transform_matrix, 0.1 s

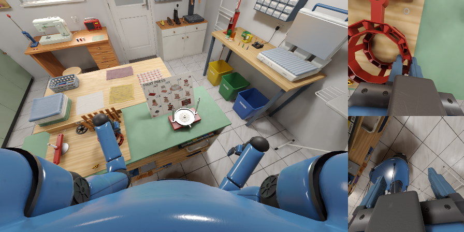R 300 -400 950, 0 0 -100, -34 -94 0, 94. L 458 405 960, 17 6 -98, 35 -94 1, 19. Base. Camera 101 1 1704, 56 1 -83, 1 -100 0
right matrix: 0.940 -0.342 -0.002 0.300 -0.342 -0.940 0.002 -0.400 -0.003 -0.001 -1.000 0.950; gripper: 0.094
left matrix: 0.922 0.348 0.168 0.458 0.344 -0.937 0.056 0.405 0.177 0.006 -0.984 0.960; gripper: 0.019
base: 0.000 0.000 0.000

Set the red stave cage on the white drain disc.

left matrix: 0.923 0.347 0.166 0.458 0.342 -0.938 0.059 0.405 0.176 0.002 -0.984 0.968; gripper: 0.000
